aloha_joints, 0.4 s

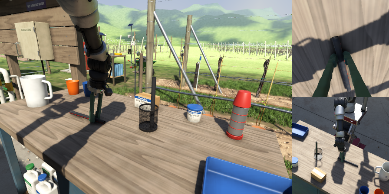R joints -8 60 20 78 -9 40 -70, 624 254 19, -2 20 -98, -100 -7 1, 16. Torso joints 287. Camera 198 -282 345, 81 50 -32, 53 -84 3
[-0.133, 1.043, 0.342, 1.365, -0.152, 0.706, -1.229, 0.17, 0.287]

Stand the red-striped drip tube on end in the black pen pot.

[-0.164, 1.021, 0.314, 1.368, -0.166, 0.722, -1.199, 0.12, 0.287]
